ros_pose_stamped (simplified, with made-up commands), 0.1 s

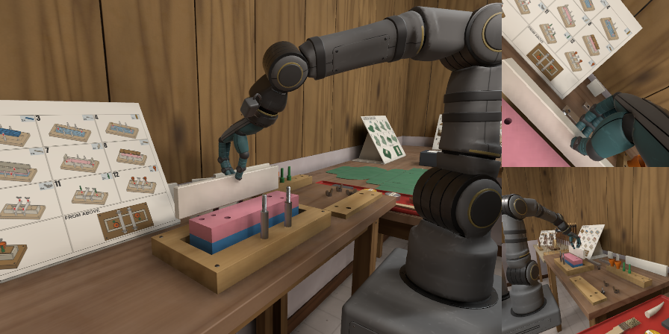R 387 215 124, 0 0 -100, 100 1 0, 7, tips 13 30 104, 19 50 105, 5 50 105. Base. Camera -6 598 238, 66 -73 -18, -74 -67 -1
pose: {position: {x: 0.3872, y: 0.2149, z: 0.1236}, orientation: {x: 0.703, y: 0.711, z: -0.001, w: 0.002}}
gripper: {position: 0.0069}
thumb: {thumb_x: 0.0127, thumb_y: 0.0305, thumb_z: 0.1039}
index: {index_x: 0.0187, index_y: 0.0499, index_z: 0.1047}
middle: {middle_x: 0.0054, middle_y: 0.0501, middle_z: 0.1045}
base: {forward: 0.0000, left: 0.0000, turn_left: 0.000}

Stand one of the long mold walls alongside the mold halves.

pose: {position: {x: 0.3850, y: 0.2152, z: 0.1021}, orientation: {x: 0.703, y: 0.711, z: 0.000, w: 0.001}}
gripper: {position: 0.0000}
thumb: {thumb_x: 0.0147, thumb_y: 0.0461, thumb_z: 0.0974}
index: {index_x: 0.0176, index_y: 0.0408, index_z: 0.1011}
middle: {middle_x: 0.0046, middle_y: 0.0434, middle_z: 0.1012}
base: {forward: 0.0000, left: -0.0001, turn_left: 0.000}
